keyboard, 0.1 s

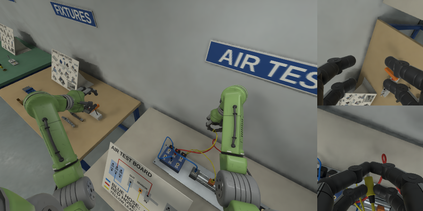R 288 605 410, 3 99 14, 97 0 -23, 0, tips 18 -4 145, 18 5 145, -18 11 146, -18 -11 145. L -329 485 489, 16 64 75, -13 77 -63, 40, tips 18 28 146, 18 -28 146, -18 -28 147, -18 28 147. Base. Camera 864, 0 73 68, 100 0 0

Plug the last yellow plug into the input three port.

L> x1 B 1 1 -0.3
